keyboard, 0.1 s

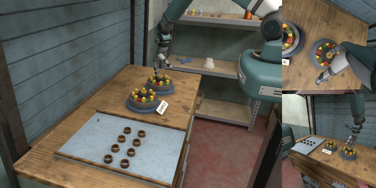R 139 451 1157, 41 80 -44, -54 60 59, 96, tips 15 -13 123, 21 106 124, 4 107 125. Base. Camera 571, 1 46 89, 100 -3 0

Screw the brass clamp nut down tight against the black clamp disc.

> a6 s1 e12 x6
